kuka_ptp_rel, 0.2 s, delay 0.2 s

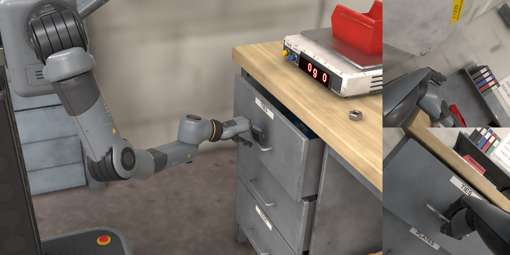R joints 11 18 -45 75 -66 -38 100, 608 -62 71, 59 1 -81, 81 0 59, 7, tips 17 39 124, 25 64 126, 6 61 126, -14 66 122. L joints -18 35 35 123 -77 32 -133, 480 352 541, 58 -79 17, -80 -60 -3, 96, tips 17 13 122, 29 -106 124, 6 -107 125, -18 -107 121. Torso joints 574. Camera 24 -1214 854, 28 82 -50, 95 -32 -1

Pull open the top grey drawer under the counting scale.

R: PTP_REL {A1 -6.15, A2 2.75, A3 -2.22, A4 7.46, A5 -0.89, A6 -2.87, A7 -1.44}
R: GRIP(0.0)
R: SET_thumb({thumb_x 3.2, thumb_y 20.5, thumb_z -9.8})
R: SET_index({index_x -1.1, index_y -11.6, index_z -4.7})
R: SET_middle({middle_x 0.0, middle_y -6.4, middle_z -2.3})
R: SET_ring({ring_x -0.2, ring_y -3.1, ring_z -1.7})
